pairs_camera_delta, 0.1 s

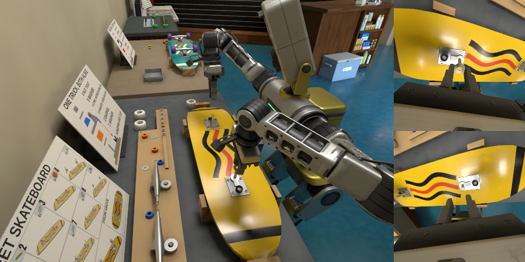R 64 -140 996, 5 94 32, -16 -31 94, 31. L 123 101 732, -4 66 75, -16 -74 65, 24. Base. Camera 645, -1 -83 -56

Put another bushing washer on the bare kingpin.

L: position x=-1 y=+4 z=+7 rotation rx=+0.0 ry=+0.4 rz=+0.2 grip=-24 | base forward=+0 left=+0 turn_left=+0.0
